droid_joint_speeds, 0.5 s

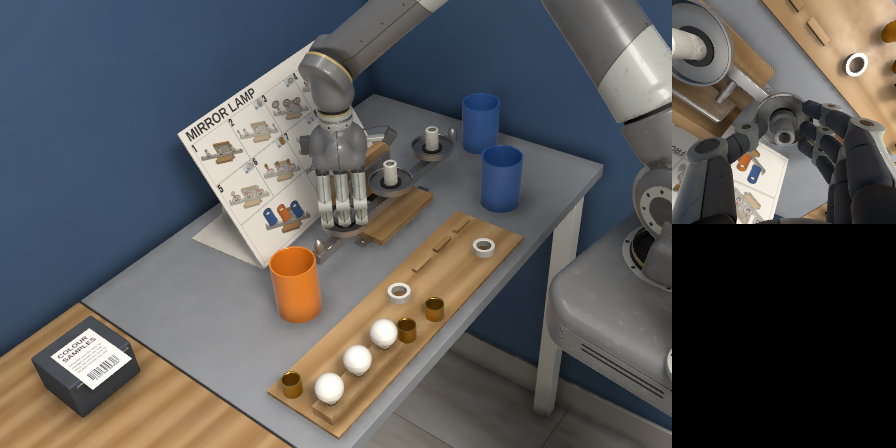R joints 8 41 25 96 -34 57 -130, 622 113 118, -2 3 -100, -76 65 4, 43, tips 0 -34 176, 30 32 178, 0 32 178, -30 32 178. Torso joints 814. Base. Camera -240 796 948, 62 -48 -62, -66 -74 -9

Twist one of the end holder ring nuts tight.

[-0.01, 0.00, -0.01, 0.00, 0.01, 0.00, 0.03, 0.80, 0.000, 0.013, 0.000, 0.000, -0.011, 0.000, 0.000, -0.013, 0.000, 0.000, -0.012, 0.000, 0.000, 0.000, 0.000, 0.000]
